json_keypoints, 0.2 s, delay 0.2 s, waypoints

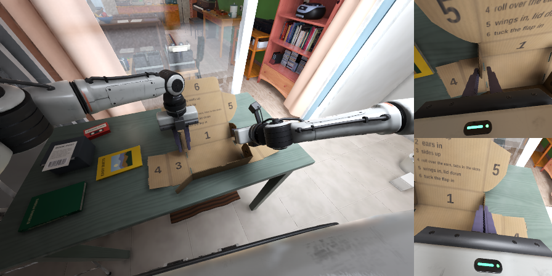R 535 -225 861, 74 8 -67, 10 -99 0, 2. L 500 3 852, -12 -1 -99, 10 -100 0, 24. Base. Head -12 49. Camera 146 -16 1297, 65 -14 -75, -21 -98 0
{"right": {"points": [446.2, -234.8, 941.2, 533.5, -214.6, 860.5, 535.7, -236.4, 860.5]}, "left": {"points": [514.5, 4.3, 971.1, 502.0, -19.2, 852.1, 497.7, 24.5, 852.0]}, "base": [0.0, 0.0, 0.000], "head": [-0.209, 0.849]}

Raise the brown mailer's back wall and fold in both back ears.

{"right": {"points": [445.5, -235.2, 939.4, 532.9, -216.1, 858.9, 535.0, -236.0, 858.9]}, "left": {"points": [514.0, 3.7, 970.5, 500.4, -7.8, 851.4, 498.4, 12.1, 851.3]}, "base": [0.0, -0.3, -0.001], "head": [-0.226, 0.848]}
